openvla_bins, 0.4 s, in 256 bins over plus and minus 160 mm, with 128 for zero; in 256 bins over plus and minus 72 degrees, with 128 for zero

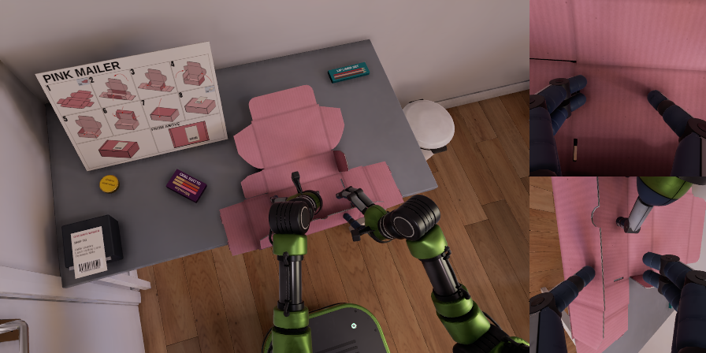R 217 80 967, -50 -29 81, -24 -86 -46, 55, tips 0 -35 145, 12 36 146, -12 37 146. L 76 62 1037, -21 -6 98, 95 -23 19, 71, tips 0 44 145, 12 -43 146, -12 -45 146. Base. Camera 1770, 5 -35 -94

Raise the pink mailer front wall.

158 160 128 136 115 96 118 128 127 128 128 128 128 128 128 128 128 128 128 128 128 128 143 128 128 128 128 128 128 128 128 128 128 128 128
